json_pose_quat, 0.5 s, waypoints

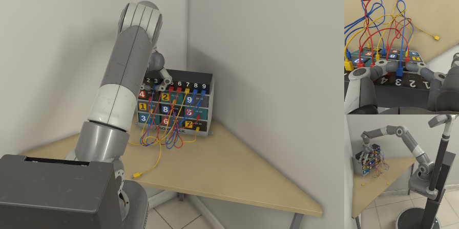R 722 -20 243, -4 -5 -100, 7 100 -5, 17, tips 0 -21 158, 30 124 158, 0 19 160, -30 124 157. Base. Camera -420 -238 955, 80 10 -59, 12 -99 -1
{"arm": {"position": [0.722, -0.020, 0.243], "rotation": [0.017, -0.035, -0.999, 0.026], "gripper": 0.017, "thumb": [0.000, -0.021, 0.158], "index": [0.030, 0.124, 0.158], "middle": [0.000, 0.019, 0.160], "ring": [-0.030, 0.124, 0.157]}, "base": [0.000, 0.000, 0.000]}

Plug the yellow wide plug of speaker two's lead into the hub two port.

{"arm": {"position": [0.636, -0.005, 0.273], "rotation": [0.019, -0.272, -0.962, 0.018], "gripper": 0.015, "thumb": [0.000, -0.020, 0.158], "index": [0.030, 0.124, 0.157], "middle": [0.000, 0.018, 0.161], "ring": [-0.030, 0.125, 0.157]}}
